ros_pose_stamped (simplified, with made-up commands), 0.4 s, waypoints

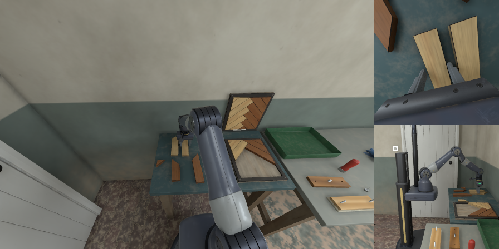R 613 139 25, 0 0 -100, 2 100 0, 54. Base. Camera 26 150 733, 75 -3 -66, -4 -100 0
pose: {position: {x: 0.6127, y: 0.1387, z: 0.0249}, orientation: {x: 0.008, y: 1.000, z: -0.002, w: 0.001}}
gripper: {position: 0.0542}
base: {forward: 0.0000, left: 0.0000, turn_left: 0.000}

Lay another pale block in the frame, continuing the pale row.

pose: {position: {x: 0.6132, y: 0.1390, z: 0.0341}, orientation: {x: 0.009, y: 1.000, z: -0.002, w: 0.000}}
gripper: {position: 0.0368}
base: {forward: -0.0001, left: 0.0001, turn_left: 0.000}
